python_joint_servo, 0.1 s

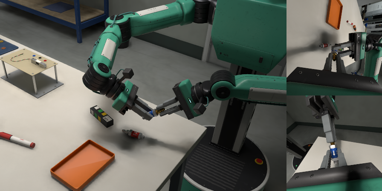R joints 81 36 -82 65 139 -84 93, 678 -151 963, -30 78 -55, 93 36 0, 20. L joints 90 22 -94 91 -91 32 -106, 663 -114 986, 29 -75 -59, -6 -63 77, 13. Torso joints 580. Camera 1352 205 1564, -71 -41 -57, -52 85 5
right.servo_j([1.410, 0.632, -1.430, 1.134, 2.419, -1.458, 1.627])
right.gripper.move(0.020)
left.servo_j([1.569, 0.383, -1.638, 1.593, -1.589, 0.566, -1.842])
left.gripper.move(0.013)
torso.move(0.580)

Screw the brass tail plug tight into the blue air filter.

right.servo_j([1.408, 0.632, -1.428, 1.132, 2.422, -1.460, 1.625])
right.gripper.move(0.000)
left.servo_j([1.564, 0.383, -1.631, 1.592, -1.591, 0.571, -2.299])
left.gripper.move(0.000)
